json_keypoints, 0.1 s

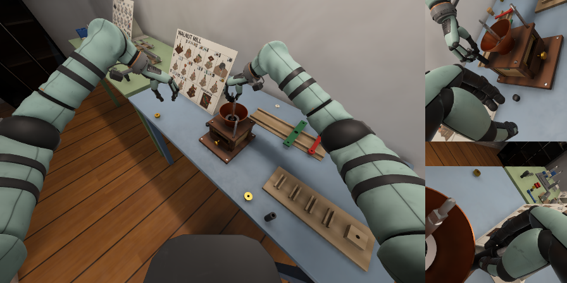R 651 -77 157, 3 1 -100, 49 87 3, 9, tips 13 28 104, 18 50 105, 3 51 105. L 595 162 201, 0 0 -100, -17 98 0, 27, tips 13 -20 105, 17 -59 106, 3 -59 105. Base. Head 0 43. Camera 168 0 514, 60 0 -80, 0 -100 0
{"right": {"points": [647.6, -78.7, 276.6, 643.6, -89.7, 156.3, 657.9, -64.0, 157.0], "thumb": [12.6, 28.4, 103.9], "index": [17.6, 49.7, 105.0], "middle": [2.9, 51.2, 104.9]}, "left": {"points": [595.6, 161.7, 321.1, 591.2, 184.8, 201.1, 599.3, 138.9, 201.0], "thumb": [12.8, -19.5, 104.6], "index": [17.2, -58.9, 105.7], "middle": [3.2, -58.6, 105.0]}, "base": [0.0, 0.0, 0.000], "head": [0.000, 0.749]}

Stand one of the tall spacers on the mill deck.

{"right": {"points": [648.2, -78.3, 276.9, 646.4, -85.2, 156.7, 656.2, -67.8, 157.2], "thumb": [13.0, 39.2, 100.2], "index": [17.3, 43.0, 102.8], "middle": [3.1, 46.2, 103.1]}, "left": {"points": [595.5, 161.6, 321.1, 591.1, 184.9, 201.2, 599.2, 138.8, 201.0], "thumb": [13.0, -20.0, 103.8]}, "base": [0.0, 0.1, 0.000]}
